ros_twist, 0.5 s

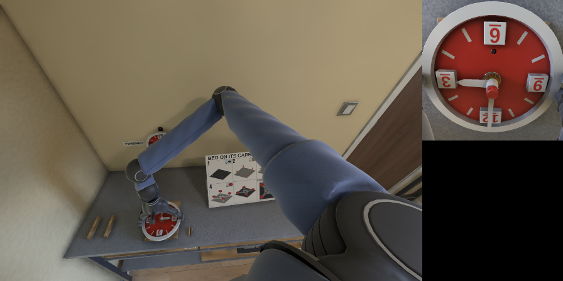R 558 0 40, 0 0 -100, 44 90 0, 152, tips 0 -104 169, 15 101 171, -15 101 171. Base. Camera 132 -46 838, 67 -38 -63, -49 -87 0

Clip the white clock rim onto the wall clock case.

twist: {linear: {x: 0.000, y: 0.000, z: -0.006}, angular: {x: 0.00, y: 0.00, z: 0.00}}
gripper: {position: 0.152}
thumb: {thumb_x: 0.000, thumb_y: -0.083, thumb_z: -0.032}
index: {index_x: 0.000, index_y: 0.064, index_z: -0.026}
middle: {middle_x: 0.000, middle_y: 0.064, middle_z: -0.026}
cmd_vel: {linear: {x: 0.000, y: 0.000}, angular: {z: 0.000}}
